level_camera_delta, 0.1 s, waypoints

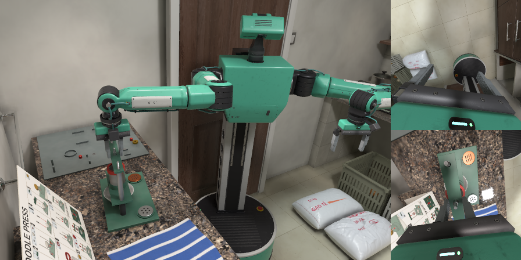R -266 587 899, -1 100 2, 93 0 36, 32. L 641 626 1045, 0 100 0, -100 0 -7, 110. Base. Camera 814, 2 47 88, 100 -3 0

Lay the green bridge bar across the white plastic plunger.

R500504502499500500468 L500500500500500500500 B500500500
